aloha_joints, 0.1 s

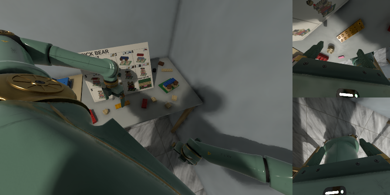R joints 76 13 -129 98 -143 63 -93, 321 -70 636, 0 0 -100, 0 -100 0, 110. L joints 53 92 -74 127 108 -87 73, 265 396 827, -22 -7 -97, 21 -98 2, 108. Torso joints 288. Base. Head 40 54. Camera 142 47 1313, 44 37 -81, 64 -77 0
[0.925, 1.604, -1.299, 2.224, 1.891, -1.511, 1.274, 0.98, 1.323, 0.235, -2.247, 1.705, -2.489, 1.100, -1.617, 1.00, 0.288, 0.000, 0.000, 0.000, 0.699, 0.951]

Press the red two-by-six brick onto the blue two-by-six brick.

[0.855, 1.757, -1.376, 2.311, 1.773, -1.376, 1.035, 0.98, 1.324, 0.234, -2.247, 1.705, -2.490, 1.101, -1.616, 1.00, 0.288, 0.000, 0.000, 0.000, 0.698, 0.951]
